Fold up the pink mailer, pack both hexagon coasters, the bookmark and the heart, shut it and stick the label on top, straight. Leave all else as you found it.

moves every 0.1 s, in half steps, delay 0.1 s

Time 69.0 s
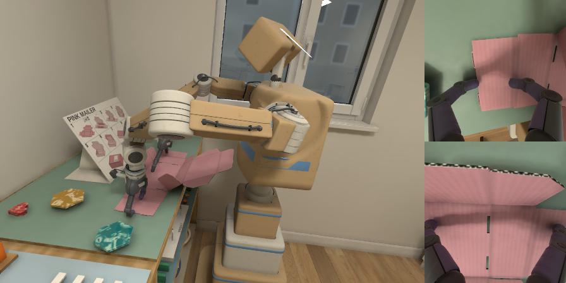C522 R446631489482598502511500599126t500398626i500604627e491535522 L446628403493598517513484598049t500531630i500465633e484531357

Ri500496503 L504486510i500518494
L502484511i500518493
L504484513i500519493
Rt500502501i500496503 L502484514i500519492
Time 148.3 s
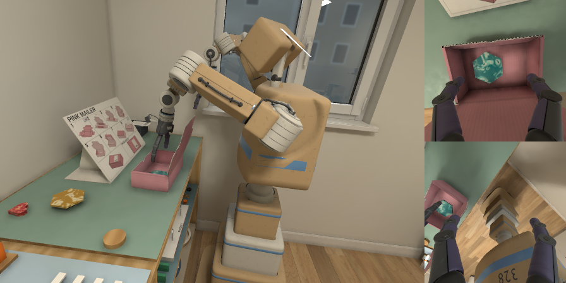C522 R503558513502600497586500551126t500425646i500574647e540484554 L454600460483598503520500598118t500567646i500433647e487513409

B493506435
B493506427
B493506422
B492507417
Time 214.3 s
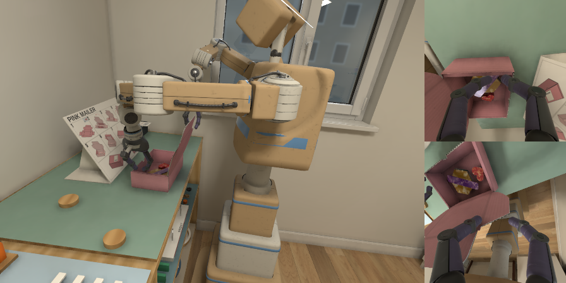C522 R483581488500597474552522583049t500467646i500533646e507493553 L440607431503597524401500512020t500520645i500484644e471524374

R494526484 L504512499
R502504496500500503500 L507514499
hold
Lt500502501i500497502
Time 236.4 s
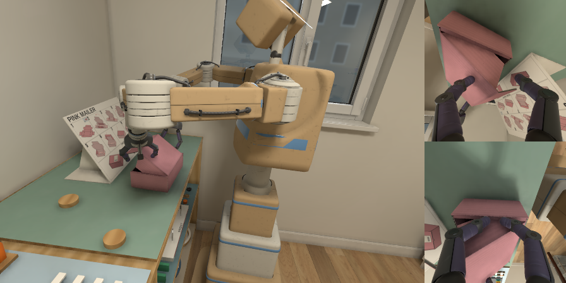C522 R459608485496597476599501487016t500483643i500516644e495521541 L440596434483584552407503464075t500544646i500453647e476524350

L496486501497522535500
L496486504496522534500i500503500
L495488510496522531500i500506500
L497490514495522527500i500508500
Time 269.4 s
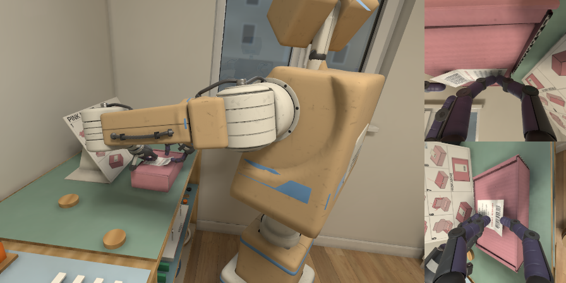C522 R465603455442572538573567484017t500483646i500517646e551561467 L442609457511570571401502513000t500508644i500495644e451541357

R513498499 Lt500506504
R508498500499500499500 Lt500506503i500495502
Lt500506503i500495502
Lt500507503i500495502
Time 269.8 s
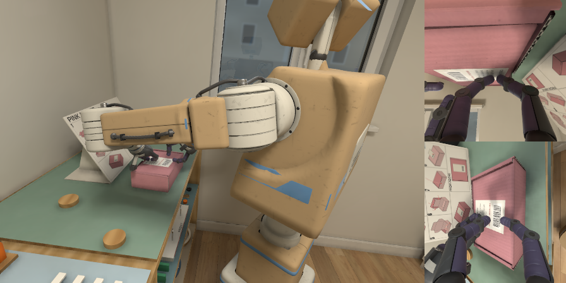C522 R467603455443573538574566484017t500483646i500517646e552563466 L443609457511570571401502513003t500510645i500491646e451540356

hold
L503498500500500500500i500494502
Lt500508503
Lt500507503i500495502
Li500499501
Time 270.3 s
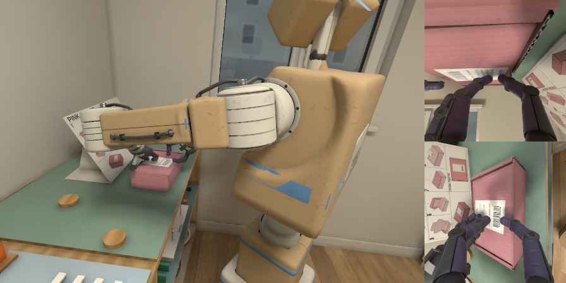C522 R467603455443573538574565484017t500483646i500517646e552563466 L443609457511569571401502513010t500514647i500487647e450540356

Li500499500
L504496499500500500500t500503501
Lt500502500i500501499
Lt500501500i500502499
Lt500499500
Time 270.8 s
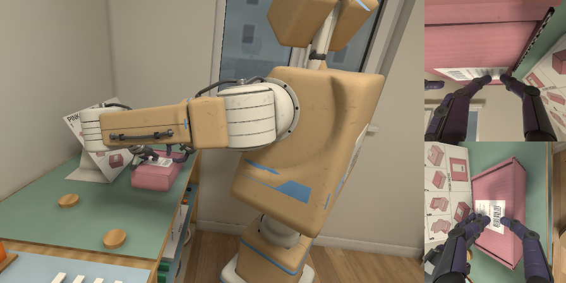C522 R467603455443573538574565484017t500483646i500517646e552563466 L443609457511569571401502513014t500517648i500486647e450540356

Lt500498500
R506496500t500496500i500503500 Lt500502499i500497500
R516490521t500484500i500515500 Lt500510498i500490500
R532480547t500479500i500521500 Lt500508498
R537462564 L504498499497500500500t500504499
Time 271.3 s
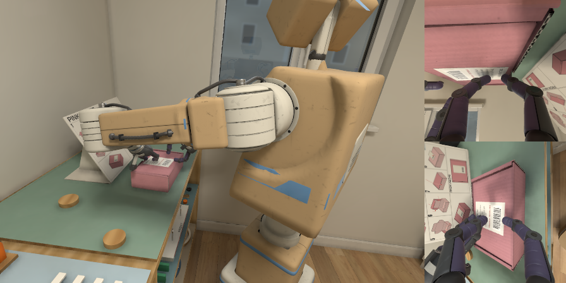C522 R468603456443573538574566484026t500478646i500520647e553563467 L443609457511569571401502513018t500519647i500484647e450540356

R529446568 L507498499496502498500
R524436570e516528482 L510488499490502501500i500499500
R524438568e514530474 L514476503484502504500
R522456548e509520481 L519468509479502503500
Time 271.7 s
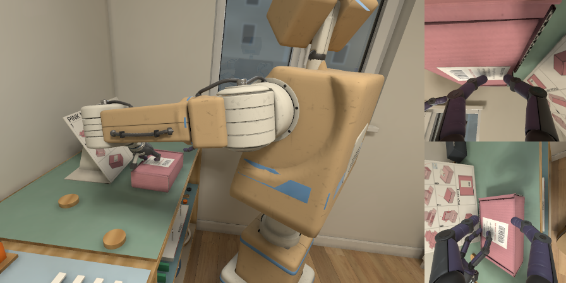C522 R473592472443573537574565484059t500462646i500538646e558569467 L444608457512573568401503514029t500523646i500478647e451539357

R513478523e503504497 L524470511474502504500
L518478508480500502500
L508488503490500501500
R503496497
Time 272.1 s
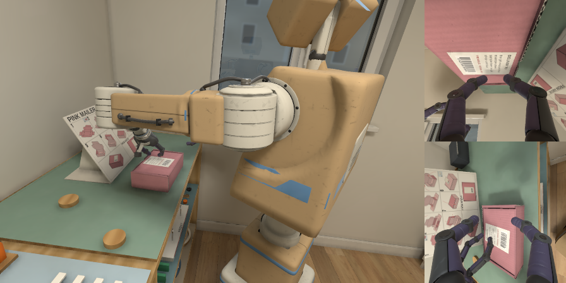C522 R475588477443573538574565484060t500462646i500538646e560573464 L447604458511581558401503514029t500523646i500478647e453531366

hold
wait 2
R504496499
hold
hold
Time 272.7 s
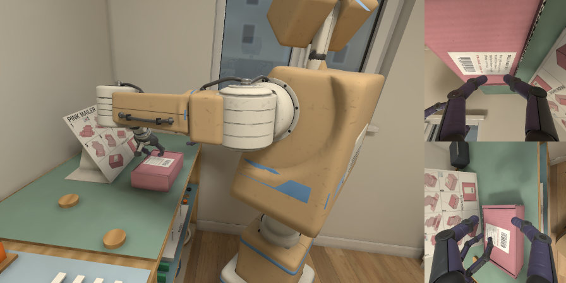C522 R475588476443573538574565484060t500462646i500538646e560573464 L447603458511582556401504514029t500523646i500478647e453531367

R504496499 L502508517
L503522533
L504526531
L508522515
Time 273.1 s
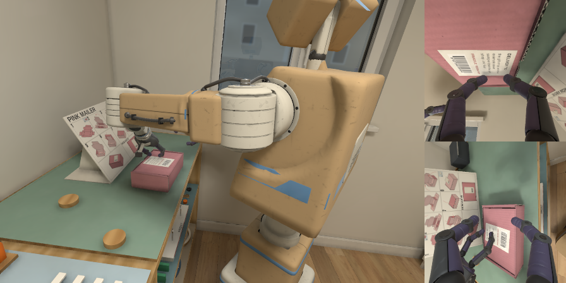C522 R475588476443573538574565484060t500462646i500538646e560573463 L447607463512582556401504515029t500523646i500478647e456532371

L518512499500498503500
L530502494
L537502490
L540500491
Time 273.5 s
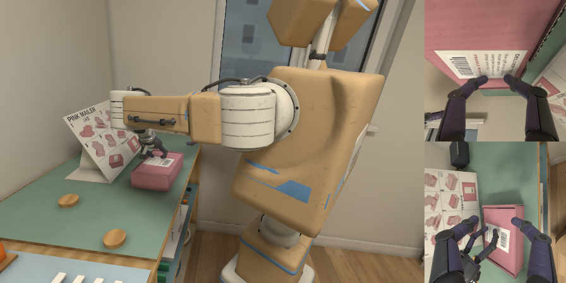C522 R475588476443573538574565484060t500462646i500538646e560573463 L450609464510582557401502514028t500524646i500479646e457534373

L541500492t500499500i500498501
L540502493t500498500
L537502490i500497501
L535502485
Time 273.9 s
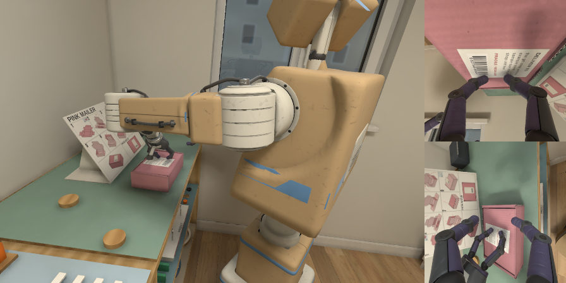C522 R475588476443573538574565484060t500462646i500538646e560573463 L457608463510582557401502514027t500524646i500480646e456535370

L522502474
L507502466i500496502
L499502460i500496502
L496502460i500496501
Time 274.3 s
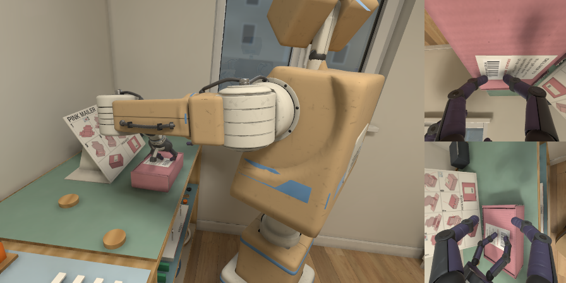C522 R475588476443573538574565484060t500462646i500538646e560573463 L460608458510582557401502514027t500522646i500478647e454535366

L495504459
L490504463t500501500i500497501
L481504476
L472504490
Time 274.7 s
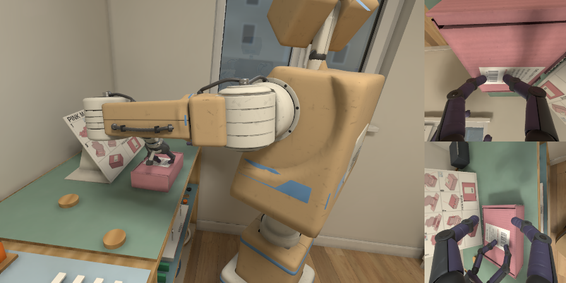C522 R475588476443573538574565484060t500462646i500538646e560573463 L458608452510581557401503514030t500522646i500476647e450535359

L466506498
L463506501i500504499
L462506502i500507499
L464506503i500509499
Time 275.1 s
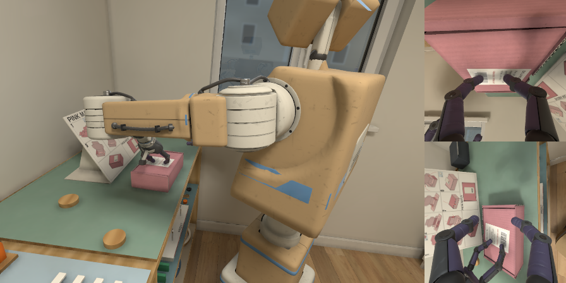C522 R475588476443573538574565484060t500462646i500538646e560573464 L452608452511582557401504514036t500523646i500471648e450535359

L470506506i500509499
L474504510t500498500i500507499
L485504519t500492498i500513496
L499504528t500488496i500519493
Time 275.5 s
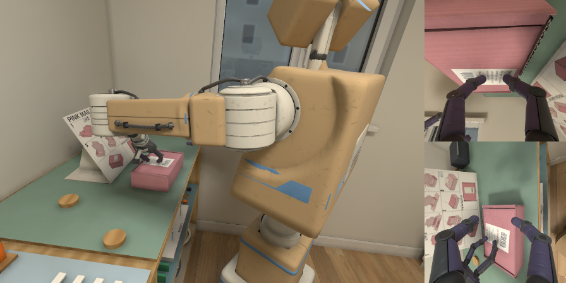C522 R475588476443573538574565484060t500462646i500538646e560573464 L446609453511582557401504514030t500522646i500476647e452534362

L508502533t500493497i500514495
L513500532t500508503i500493503
L509496519t500514505
L505498506t500515505
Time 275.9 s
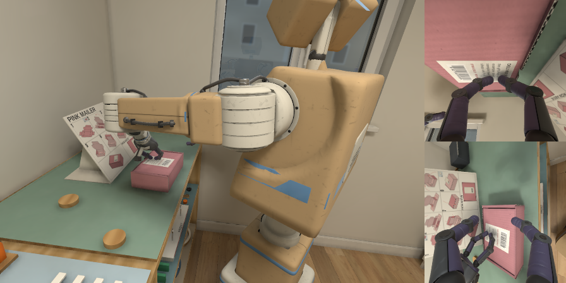C522 R475588476443573538574565484060t500462646i500538646e560573463 L446609460511582556401503514012t500515643i500486644e455534370

L501500499500500500500t500512503
Lt500509502i500497501
Li500497501
L502496493t500512501i500491500
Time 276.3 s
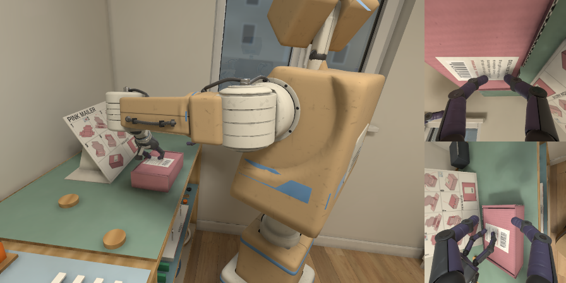C522 R475588476443573538574565484060t500462646i500538646e560573463 L446609461511582557401503514029t500524646i500479647e456534371

L505466479497500500500t500523500i500479500
L512432462494500503500t500523499
L518408448493500504500t500507499i500490500
L521410437493500504500t500495500i500498500e470436452
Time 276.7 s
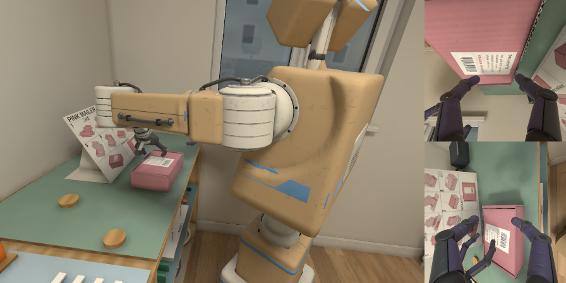C522 R475588477443573538574565484060t500462646i500538646e560573463 L447603458510583555401502514064t500545647i500463647e453531366

L521412434493500504500t500491500i500502500e477440451
L520418436490500504500
L513444458
hold
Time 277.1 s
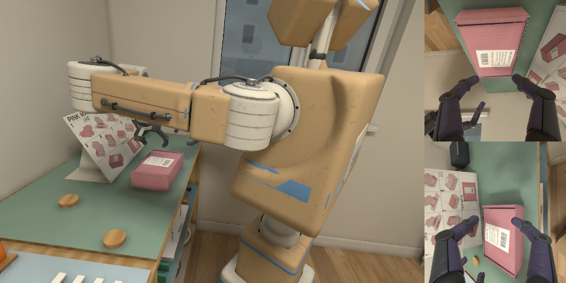C522 R475588476443573538574565484060t500462646i500538646e560572464 L451586445506586551401499513061t500539646i500462647e448519355

hold
hold
R510478537t500494500i500506500 L505478461t500506500i500494500
R516460574t500487500i500513500e500498508 L505462420t500513500i500487500
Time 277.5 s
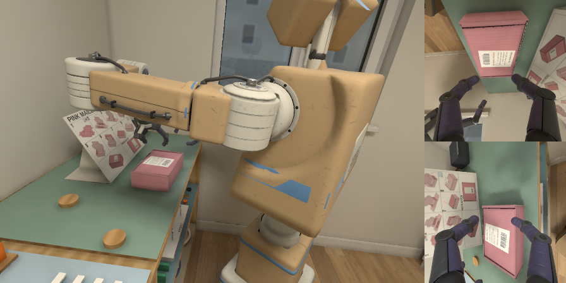C522 R475588477443573538574565484060t500461646i500538646e560572464 L451583443507587550401500514060t500539646i500462647e448517354

R518452591e501496513 L506452400
R520450596 L506456403
R520448599 L506470438
R518454591 L505488476
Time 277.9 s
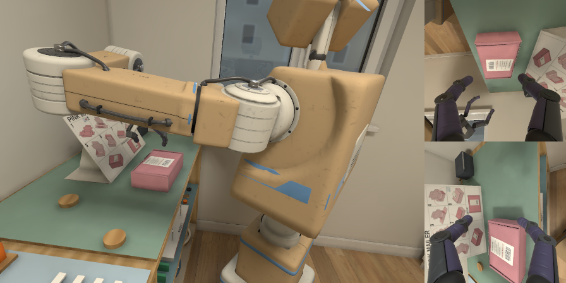C522 R478579496444574538574565484084t500449646i500550647e559572464 L452575424506586550401499513084t500551646i500450647e445514337

R513468561
hold
L503496497
hold
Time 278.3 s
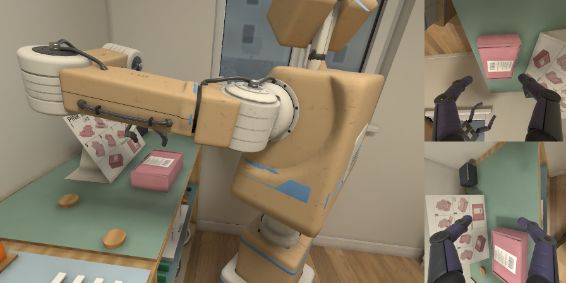C522 R479575506443573538574565484085t500449646i500550646e556567468 L452574423507587550401500514085t500551646i500450647e445514334

hold
hold
hold
hold
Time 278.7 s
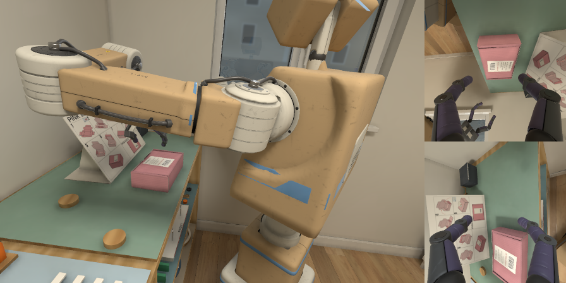C522 R479575506444573538574565484085t500449646i500550646e557567468 L452574423507587550401500514085t500551646i500450647e445514334

hold
hold
hold
hold
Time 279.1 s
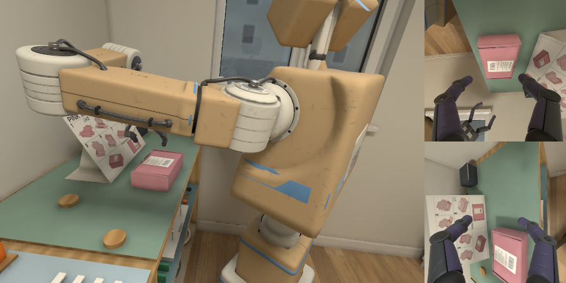C522 R479575506444573538574565484085t500449646i500550646e557567468 L452574423507587550401500514085t500551646i500450647e445514334

hold
hold
hold
hold
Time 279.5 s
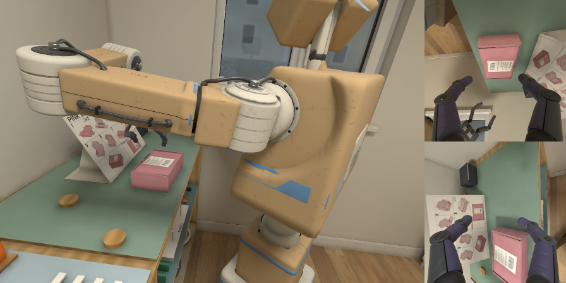C522 R479575506444573538574565484085t500449646i500550646e557567468 L452574423507587550401500514085t500551646i500450647e445514334

done
